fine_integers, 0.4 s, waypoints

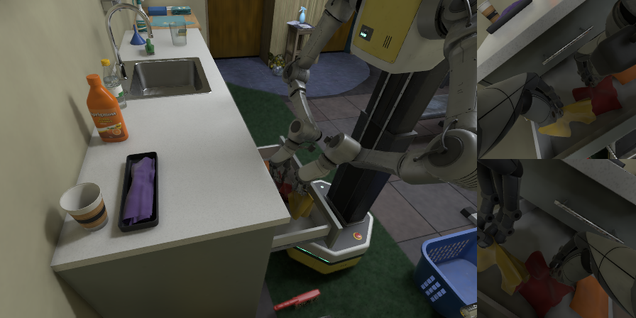R 413 71 739, -14 17 -98, 99 6 -13, 0, tips 18 45 133, 24 60 136, 6 59 135, -11 54 132. L 378 186 797, -15 -6 -99, -99 8 15, 0, tips 18 -47 132, 24 -62 135, 7 -61 134, -12 -57 131. Base. Camera 822 730 1505, -23 -72 -66, -96 28 3
41319,7128,73862,-20211,-21167,-390,0,1770,4498,13323,2428,6017,13558,647,5926,13490,-1091,5389,13155,37814,18587,79725,20250,-21947,-847,0,1810,-4685,13230,2442,-6173,13491,658,-6114,13448,-1167,-5700,13141,0,0,0

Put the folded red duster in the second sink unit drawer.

45626,7150,69722,-20035,-21022,-1101,0,1867,6123,12618,2273,4823,13095,617,5390,13232,-1092,5386,13157,39146,18596,77467,20089,-21813,-754,0,1906,-6056,12669,2289,-5187,13113,625,-5701,13251,-1169,-5742,13143,-14,15,2
